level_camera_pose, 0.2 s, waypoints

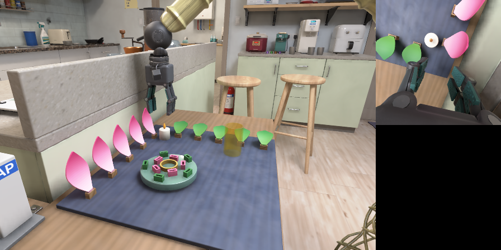R -91 237 763, 0 100 0, -95 0 30, 58. Base. Camera 331, 0 37 93, 100 -1 0
R477559441500600500405500530058 B500500500

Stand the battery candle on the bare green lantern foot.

R480557440501600500401500516058
